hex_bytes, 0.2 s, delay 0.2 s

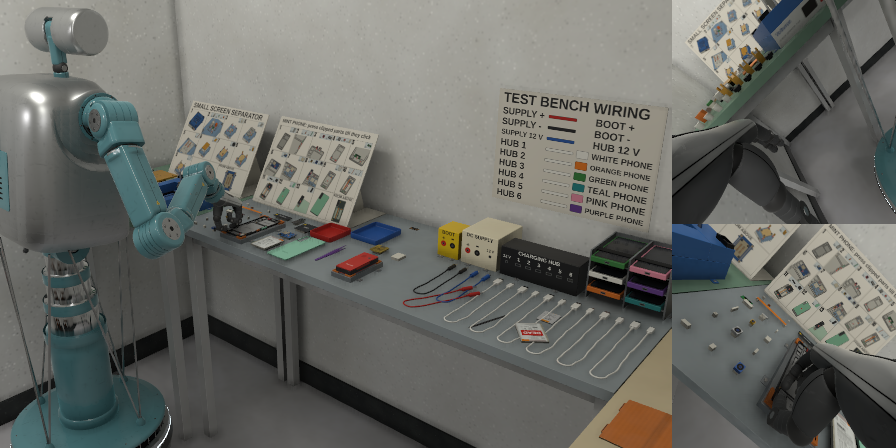R -319 726 1861, -1 100 0, 67 1 74, 3, tips 18 33 107, 19 58 108, 6 44 65. L -939 823 2010, 0 100 0, -67 0 -75, 96, tips 15 12 123, 21 -106 124, 4 -106 125. Base. Camera 1543, 0 36 93, 100 1 0

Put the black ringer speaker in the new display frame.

800800800800800800F17800800800800800800800800800800800800800800800000800800800800800800800800800800800800
